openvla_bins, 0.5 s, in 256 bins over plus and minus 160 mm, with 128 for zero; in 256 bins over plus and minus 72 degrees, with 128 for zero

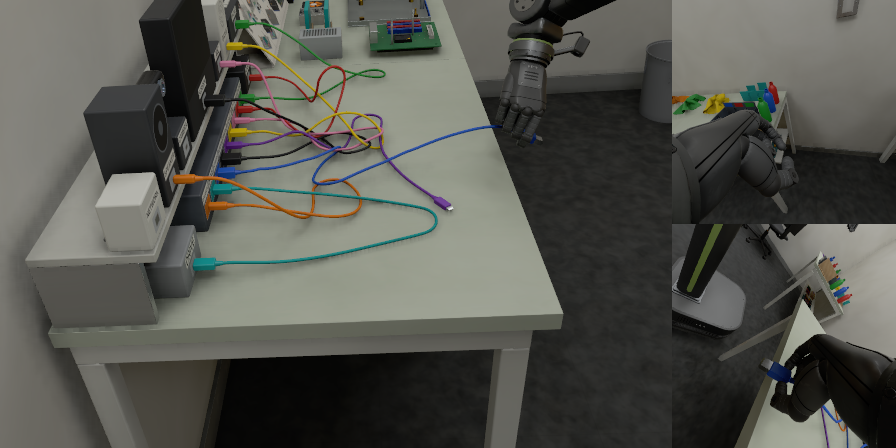R 275 -125 1013, -15 78 61, -13 60 -79, 2, tips 14 28 90, 16 48 91, 6 36 57, -8 34 51, -18 34 46. L 288 254 86, -19 47 86, 86 -34 38, 4, tips 15 -27 91, 15 -51 92, 6 -36 62, -8 -34 56, -18 -33 50. Base. Camera 1317, -6 -81 -58

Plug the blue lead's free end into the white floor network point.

105 120 76 118 178 120 0 128 128 128 128 128 128 128 129 126 128 129 125 128 129 126 128 128 128 128 128 128 12 128 128 128 128 128 128 128 128 128 128 128 128 128 128 128 128 128 128
